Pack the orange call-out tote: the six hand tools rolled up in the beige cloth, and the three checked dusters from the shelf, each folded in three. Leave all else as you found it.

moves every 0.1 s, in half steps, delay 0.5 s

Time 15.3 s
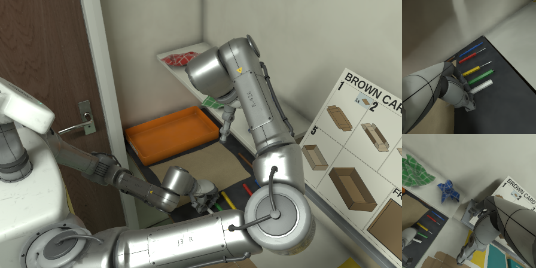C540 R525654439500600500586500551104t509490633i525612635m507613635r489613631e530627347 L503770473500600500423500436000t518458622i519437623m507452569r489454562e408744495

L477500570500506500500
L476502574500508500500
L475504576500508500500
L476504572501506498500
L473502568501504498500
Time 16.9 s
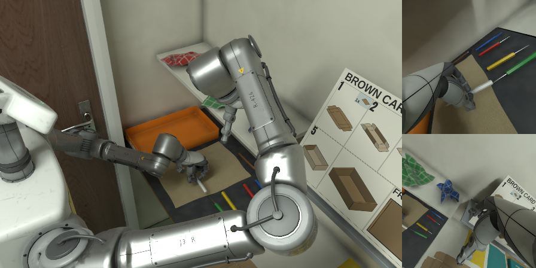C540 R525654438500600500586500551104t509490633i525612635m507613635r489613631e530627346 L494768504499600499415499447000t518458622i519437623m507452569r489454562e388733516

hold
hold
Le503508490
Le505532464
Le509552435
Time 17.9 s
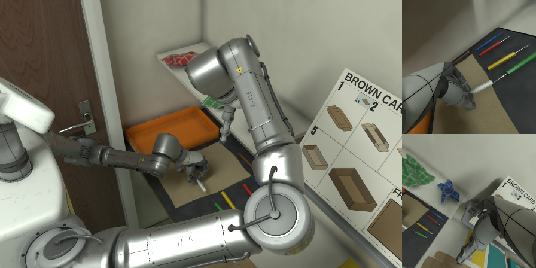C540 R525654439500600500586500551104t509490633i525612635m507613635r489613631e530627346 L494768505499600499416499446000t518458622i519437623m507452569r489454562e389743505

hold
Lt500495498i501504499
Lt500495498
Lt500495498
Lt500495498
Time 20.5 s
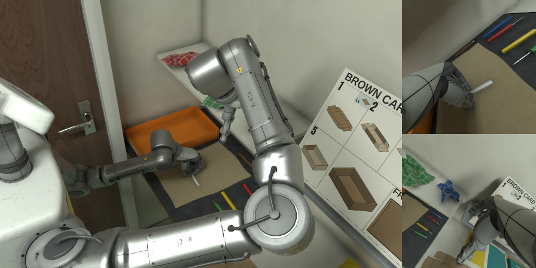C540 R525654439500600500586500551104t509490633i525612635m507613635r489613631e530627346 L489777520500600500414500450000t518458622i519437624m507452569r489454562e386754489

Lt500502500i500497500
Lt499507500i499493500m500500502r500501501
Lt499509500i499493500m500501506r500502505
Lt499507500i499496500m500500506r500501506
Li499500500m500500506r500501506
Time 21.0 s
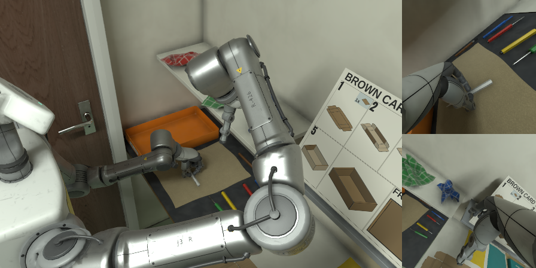C540 R525654439500600500586500551104t509490633i525612635m507613635r489613631e530627346 L489777520500600500414500450000t518459622i519436623m507452569r489454562e386754489

Lm500500505r500500505
Li500501500m500500502
L498494499m500500502r500500502
L498488499
L499478497
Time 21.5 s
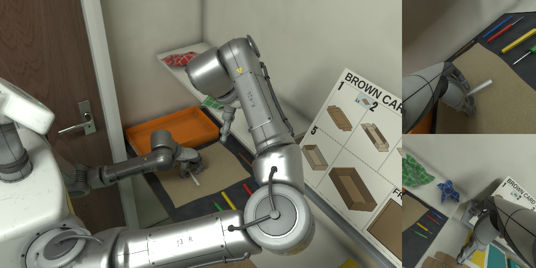C540 R525654439500600500586500551104t509490633i525612635m507613635r489613631e530627346 L489777520500600500414500450011t517468622i518429623m507452576r489456568e386754489

L503472495m500500501
L508468486
L515468474500498500500
L529468452500496500500
L543468428500494500500
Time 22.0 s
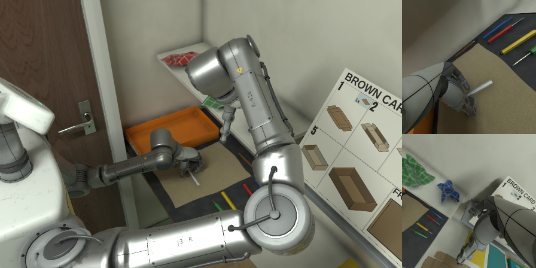C540 R525654439500600500586500551104t509490633i525612635m507613635r489613631e530627346 L489776520500600500414500450011t517468622i518430624m507453579r489456571e386753489

L553472415500494500500
L554478414500494500500
L551488419500494500500e556494477
L545500425500494500500e542484504
L542508430500496500500e536482514
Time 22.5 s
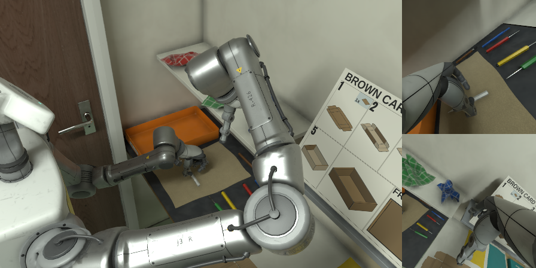C540 R525654439500600500586500551104t509490633i525612635m507613635r489613631e530627346 L494768512500600500415500448011t517468622i518430624m507453580r489456571e391753488

L541514431500496500500e539484505
L538518437500496500500e538484506
L534520443498496499500e535480516
L525520459e525484513
L515518474498498499500e515494498
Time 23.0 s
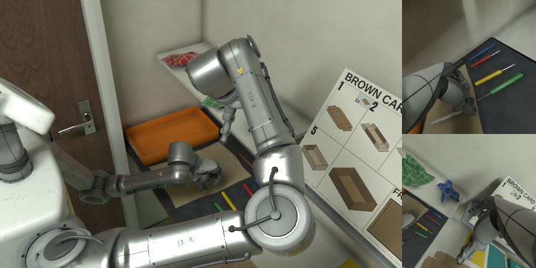C540 R525654438500600500586500551104t509490633i525612635m507613635r489613631e530627346 L507765490500600500418500443011t517468622i518430624m507453580r489456571e406752481

L505520487e505500491
L501520494
L498522499
L497522501
L497520501
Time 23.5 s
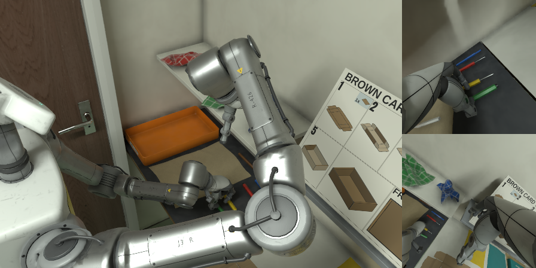C540 R525654438500600500586500551104t509490633i525612635m507613635r489613631e530627346 L517771476499600500420500440011t517468622i518430624m507453580r489456571e415748483

L497516501
L497508501
hold
hold
Lt500499500
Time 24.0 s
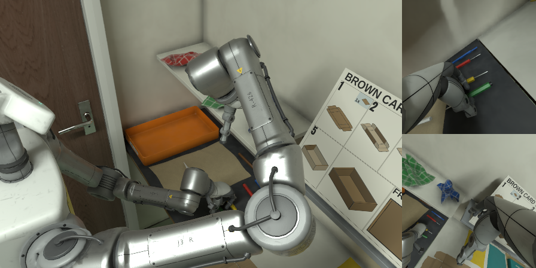C540 R525654438500600500586500551104t509490633i525612635m507613635r489613631e530627346 L517777475500600500420499440011t517468622i518430624m507453580r489456571e414749481

Lt501496500i500503501
Lt501495500i500504501
Lt501495500
Lt501495500i501505500
Lt501495500
Lt501495500i501505500
Lt500499500i499500500
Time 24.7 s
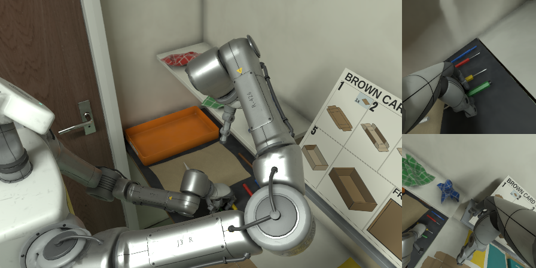C540 R525654438500600500586500551104t509490633i525612635m507613635r489613631e530627346 L517778475500600500420500440008t517466622i518431623m507453580r489456571e414749481

Lt500497499i500503499m500500499r500500499
Lt500496498i500504498m500500496r500500497
hold
Li501505499m500500497r500500497
Lt500496499m500500497r500500497
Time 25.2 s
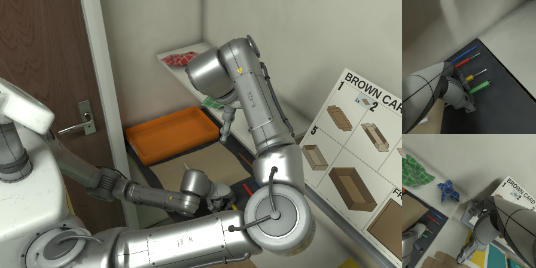C540 R525654438500600500586500551104t509490633i525612635m507613635r489613631e530627346 L517778475500600500420500440001t518460623i518434623m507453580r489456571e414749481

Lt500496499m500500497r500500497
Lt500496499m500500497r500500497
Lt500496499m500500497r500499497
L497498498
L497494498t500496499m500499497r500499498
L498488499
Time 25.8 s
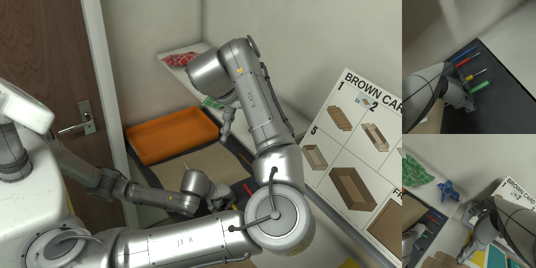C540 R525654438500600500586500551104t509490633i525612635m507613635r489613631e530627346 L517778475500600500420500440000t518460622i519435623m507453574r489456566e414749481

L497480501
L497478501t500496499i500504499r500499499
L497478501
L491476507t500495498
L484474516t500495498i501504498
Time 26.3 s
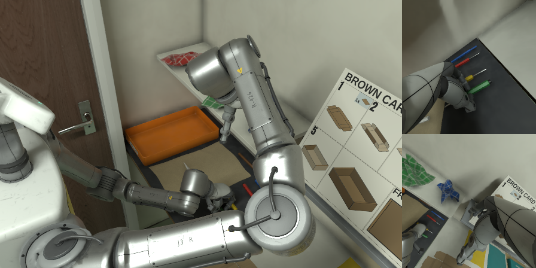C540 R525654438500600500586500551104t509490633i525612635m507613635r489613631e530627346 L517777475500600500420500440000t518459622i519436623m507452570r489455562e414749481

L478476524t500495498
L476476528t500495498
L480484521e489496522
L490492508
L497496501
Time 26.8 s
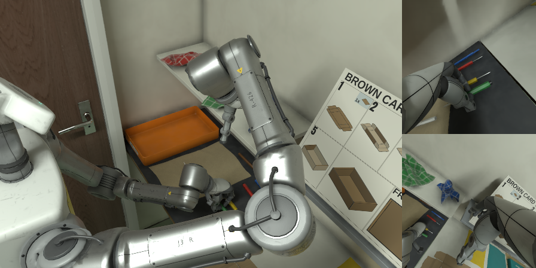C540 R525654438500600500586500551104t509490633i525612635m507613635r489613631e530627346 L516772476500600500420500440000t518459622i519436623m507452569r489454561e415749482

hold
hold
hold
hold
L496500502
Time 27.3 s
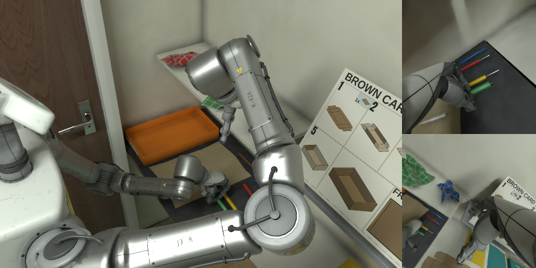C540 R525654439500600500586500551104t509490633i525612635m507613635r489613631e530627346 L512768481500600500420500440000t518459622i519437623m507452569r489454561e411748486

hold
L499498502
hold
L498498499
hold
L495498504 B500499500
L493498508 B500496500
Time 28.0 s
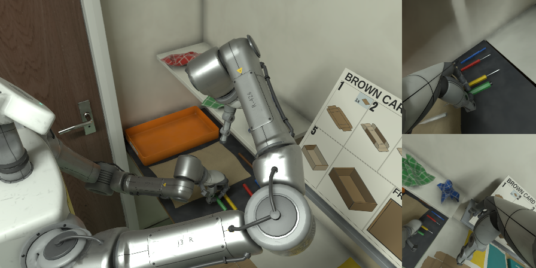C540 R525654438500600500586500551104t509490633i525612635m507613635r489613631e530627346 L512768481500600500420500440000t518459622i519437623m507452569r489454561e411748486

L490498513 B500493500
L489498514 B500490500
L488498516 B500488500
L486498520 B500487500
L484498523 B500486500
L483498525 B500485500
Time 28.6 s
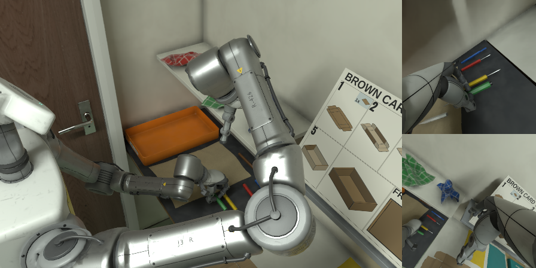C540 R525654438500600500586500551104t509490633i525612635m507613635r489613631e531627345 L512768481500600500420500440000t518459622i519437623m507452569r489454561e411748486

L483498525 B500485500
L483498525 B500485500
L484498523 B500486500
L486498520 B500487500
L487498518 B500489500
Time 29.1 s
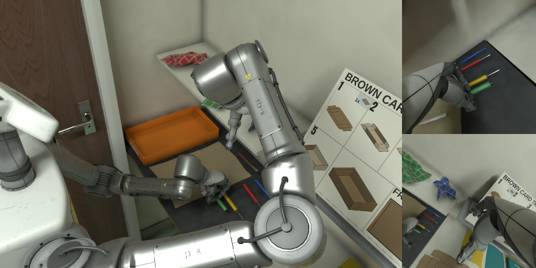C540 R528654432500600500586500551104t509490633i525612635m507613635r489613631e534627340 L512768481500600500420500440000t518459622i519437623m507452569r489454561e411748484

L489498514 B500492500
L491498511 B500494500
L494500506 B500496500
L496500502
hold
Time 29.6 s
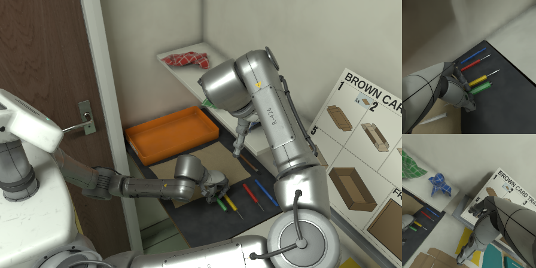C540 R533654425500600500586500551104t509490633i525612635m507613635r489613631e538627333 L512768481500600500420500440000t518459622i519437623m507452569r489454561e410748480

hold
hold
hold
hold
Le505506487
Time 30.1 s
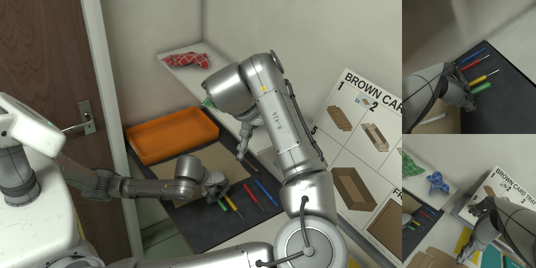C540 R534654423500600500586500551104t509490633i525612635m507613635r489613631e539627331 L512768481500600500420500440000t518459622i519437623m507452569r489454561e410748479

Le508518460
Le511528439
Le514528429
Le516522438
hold
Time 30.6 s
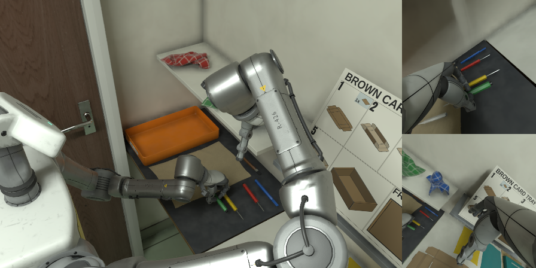C540 R534654423500600500586500551104t509490633i525612635m507613635r489613631e539627331 L512768481500600500420500440000t518459622i519437623m507452569r489454561e410748479

hold
hold
L478494524
L459490550500504500500
L444488569500506500500
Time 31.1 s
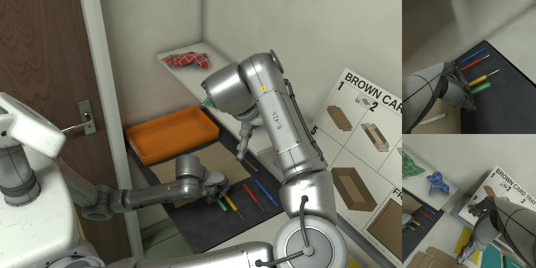C540 R534654423500600500586500551104t509490633i525612635m507613635r489613631e539627331 L512768481500600499420499440000t518459622i519437623m507452569r489454561e412754464

L440488576500504500500
L441490574500504500500
L444494569500504500500
L451500562500504500500
L454506557
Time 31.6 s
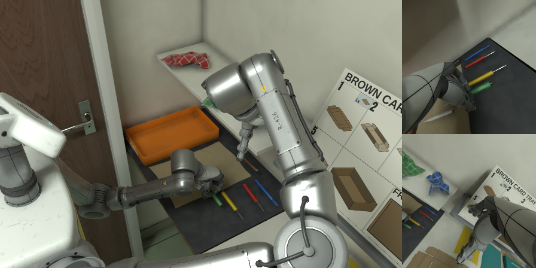C540 R534654423500600500586500551104t509490633i525612635m507613635r489613631e539627331 L505767490500600500419500442000t518459622i519437623m507452569r489454561e406754469

L459512552500502500500
L463516546
L473516533501502498500
L484516519
L489516510
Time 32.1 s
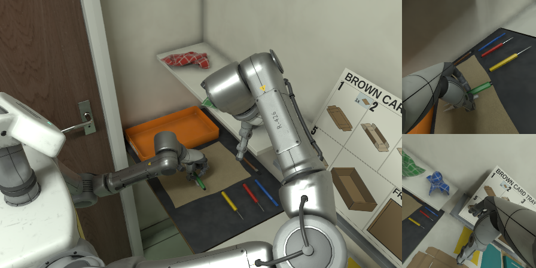C540 R534654424500600500586500551104t509490633i525612635m507613635r489613631e539627331 L492767508500600500417500445000t518459622i519437623m507452569r489454561e392752477

L495518504
L496516502
L497512501
L498506499
hold
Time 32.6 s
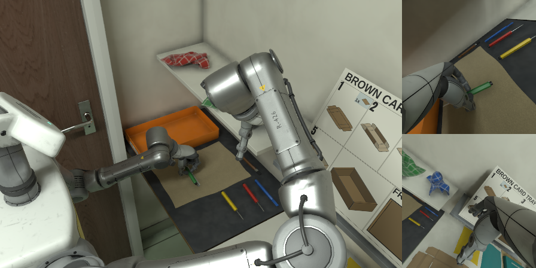C540 R534654424500600500586500551104t509490633i525612635m507613635r489613631e539627331 L486771517500600500416500446000t518459622i519437623m507452569r489454561e385751479

hold
L498498499
hold
hold
L499498497
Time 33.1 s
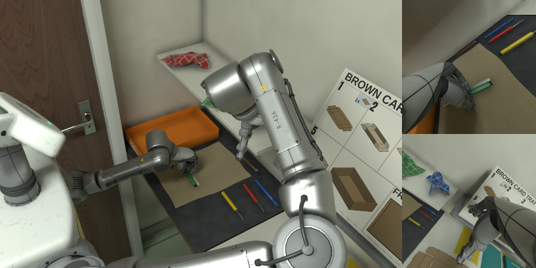C540 R534654424500600500586500551104t509490633i525612635m507613635r489613631e539627331 L485775517500600500416500446000t518459622i519437623m507452569r489454561e384752478

hold
hold
L501496498
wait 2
Lt500497499i500502499
Lt500500499i500501500
Lt500501500i500499500
Lt500501500
Lt500501500i500498500
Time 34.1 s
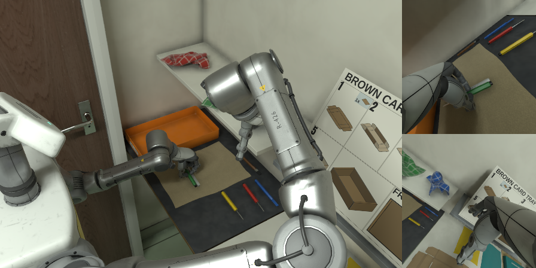C540 R534654424500600500586500551104t509490633i525612635m507613635r489613631e539627331 L486774517500600500416500446000t518459622i519437623m507452569r489454561e385752478

Lt500503500i500498500m500500501r500500501
Lt499507500i499494500m500501505r500502505
Lt499507500m500500506r500501506
Li499497500m500500507r500501506
Lm500501506r500501505
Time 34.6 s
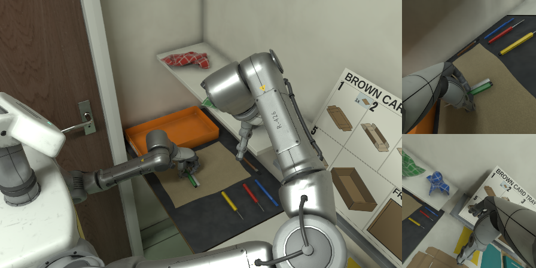C540 R534654424500600500586500551104t509490633i525612635m507613635r489613631e539627331 L486774517500600500416500446000t518460622i519435623m507452569r489454561e385752478

Lt500501500
Lm500500502
L498496499r500500501
L499490497
L499482497
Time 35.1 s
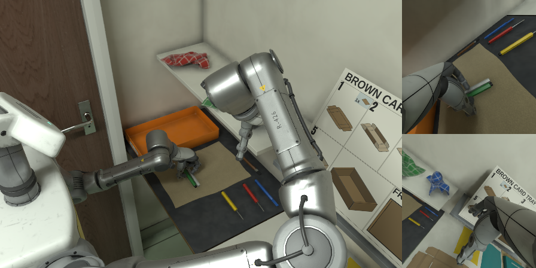C540 R534654424500600500586500551104t509490633i525612635m507613635r489613631e539627331 L486774517500600500416500446010t517467622i518430623m507453578r489456569e385752478

L500474496
L505470491
L515472483
L535476469500502500500
L558478453500504500500
L573480444500504500500
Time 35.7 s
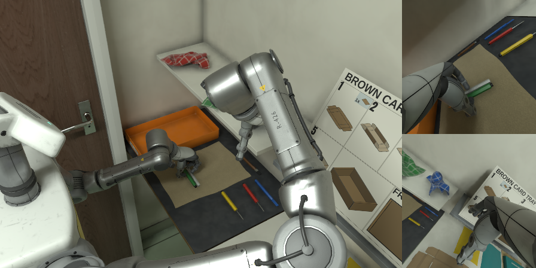C540 R534654424500600500586500551104t509490633i525612635m507613635r489613631e539627331 L486773517500600500416500446010t517468622i518430623m507453580r489457571e385751479

L576486439500504500500
L574492439
L565498446
L560506450500500500500
L560512450
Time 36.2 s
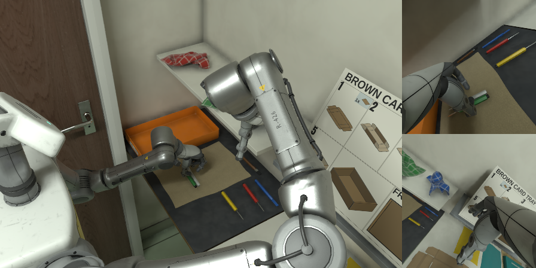C540 R533654424500600500586500551104t509490633i525612635m507613635r489613631e539627331 L493766511501600500415500447010t517468622i518430623m507453580r489457571e393751479

L557516452
L549520457m500500501e539494481
L536522468
L521520480
L509520489
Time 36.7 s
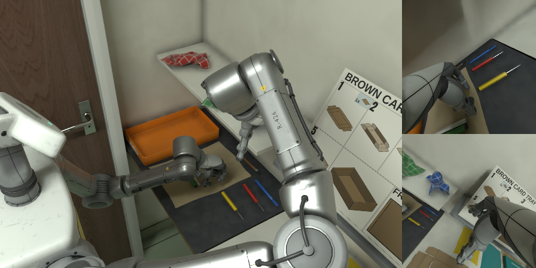C540 R534654423500600500586500551104t509490633i525612635m507613635r489613631e539627331 L512765496500600500414500448010t517468622i518430623m507453580r489457571e411751473

L503520495
L498520499
L497522501
L497520501
L498516499500498500500
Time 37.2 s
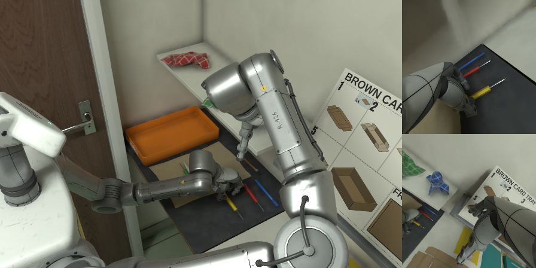C540 R534654423500600500586500551104t509490633i525612635m507613635r489613631e539627331 L524772486500600500414500448010t517468622i518430623m507453580r489457571e420750467

L498508499
hold
hold
Lt500497500i500502501
Lt501495500i501504501
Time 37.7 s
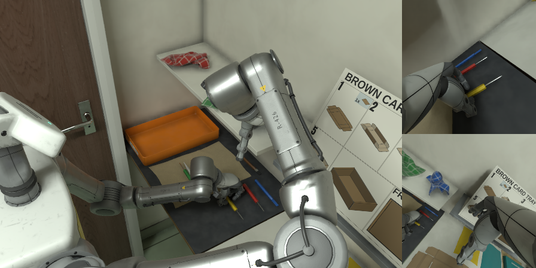C540 R534654423500600500586500551104t509490633i525612635m507613635r489613631e539627331 L525777485500600500414500448010t517468622i518430623m507453580r489457571e418751466

hold
Lt501495500i501505500
Lt501495500i500505500
Lt501495500i500505500
Lt500499500i500501500
L496504500t500497498i500503498m500500498r500500499
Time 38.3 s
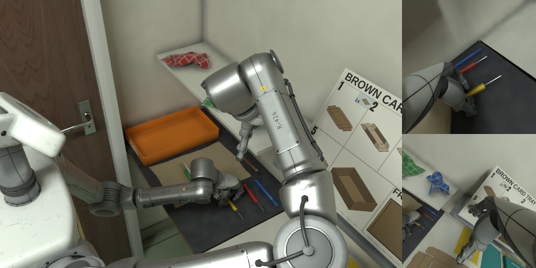C540 R534654423500600500586500551104t509490633i525612635m507613635r489613631e539627331 L525778485500600500415500448006t517465622i518432624m507453580r489457571e418751466

Lt500496498i501504498m500500496r500500497
Lt500495498i501505498
Lt500496499m500500497r500500497
Lt500496499m500500497r500500497
Lt500496499m500500497r500500497
